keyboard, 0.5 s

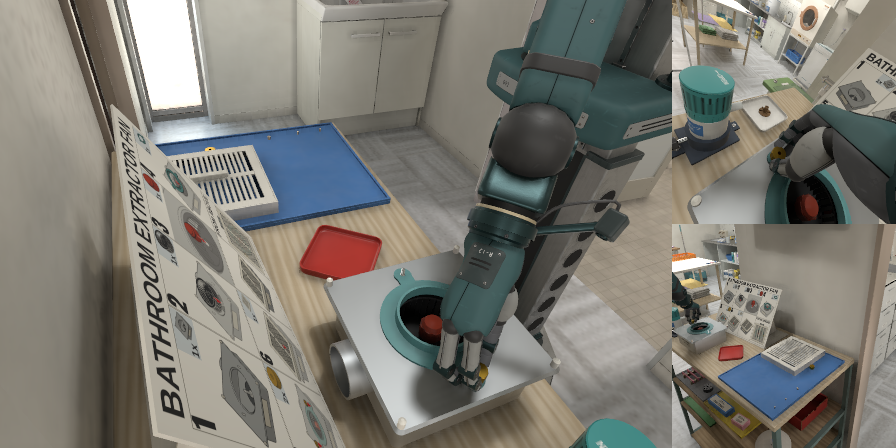R 169 395 250, 18 97 -18, -72 0 -70, 14, tips 13 32 124, 21 62 125, 4 60 124. Base. Camera 496, 3 64 77, 100 -5 0

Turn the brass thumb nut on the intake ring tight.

> a1 w3 k18 e30 l21 x13 thumb 1 3 -1 index 0 -1 -1 middle 0 -1 -1
